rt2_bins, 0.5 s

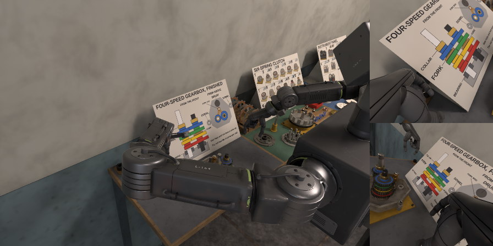R 447 -202 153, -12 21 -97, 87 49 0, 32, tips 12 9 105, 13 70 105, 5 37 62, -8 34 56, -18 33 50. L 590 144 142, -4 -11 -99, -90 44 -2, 20, tips 13 -17 104, 13 -62 105, 5 -37 62, -8 -34 54, -18 -32 49. Base. Camera -58 611 825, 62 -54 -57, -64 -77 3

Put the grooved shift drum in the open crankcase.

0 128 128 128 128 128 128 154 128 128 128 128 128 128 128 128 128 128 128 128 128 128 128 212 127 128 141 119 193 191 128 128 128 128 128 128 128 128 128 128 128 129 128 128 128 128 128 128
